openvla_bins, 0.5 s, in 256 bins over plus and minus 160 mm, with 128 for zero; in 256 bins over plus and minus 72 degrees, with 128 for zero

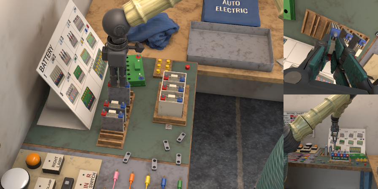R -78 -50 1417, -1 71 71, -4 71 -71, 12. Camera 1133, 2 -71 -70

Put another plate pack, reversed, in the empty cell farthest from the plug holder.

164 95 98 129 74 74 0
